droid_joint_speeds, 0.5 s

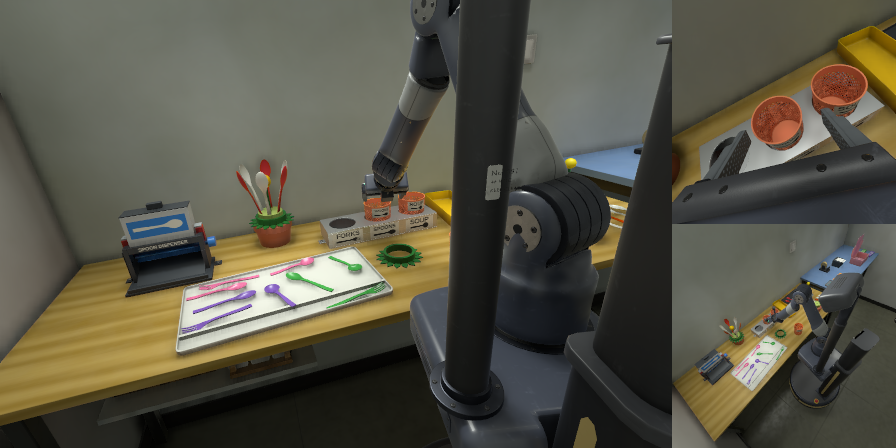R joints -24 40 104 -120 24 139, 587 149 130, 78 -3 -62, -5 -100 -1, 96. Torso joints 468. Base. Camera -375 298 468, 92 0 -39, -4 -99 -9

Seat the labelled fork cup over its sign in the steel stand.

[-0.16, -0.27, 0.55, 0.40, 0.36, 0.19, 0.13, 0.000, 0.000, 0.000, 0.000]
